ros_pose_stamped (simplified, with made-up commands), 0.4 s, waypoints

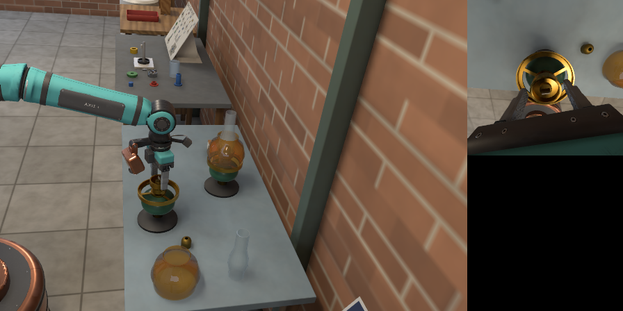R 700 1 171, 0 0 -100, 35 -94 0, 71. Camera 639 -1145 1001, 21 82 -53, 98 -17 12
pose: {position: {x: 0.7003, y: 0.0011, z: 0.1709}, orientation: {x: 0.984, y: 0.178, z: -0.001, w: 0.002}}
gripper: {position: 0.0709}

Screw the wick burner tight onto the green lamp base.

pose: {position: {x: 0.7002, y: 0.0008, z: 0.1718}, orientation: {x: 0.791, y: 0.612, z: -0.002, w: 0.000}}
